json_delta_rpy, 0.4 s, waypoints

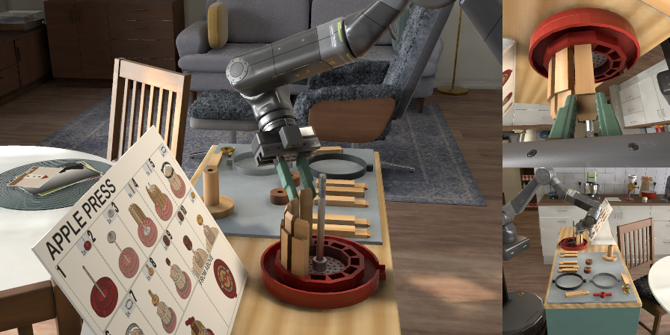R 556 179 126, -62 38 -68, -53 -85 0, 23. Base. Camera 33 1027 561, 56 -75 -36, -80 -59 -1

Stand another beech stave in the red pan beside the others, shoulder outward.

{"arm": {"position": {"x": -0.4, "y": -0.1, "z": -10.3}, "rotation": {"roll": -0.2, "pitch": 0.4, "yaw": 0.0}, "grip": 0.00}}
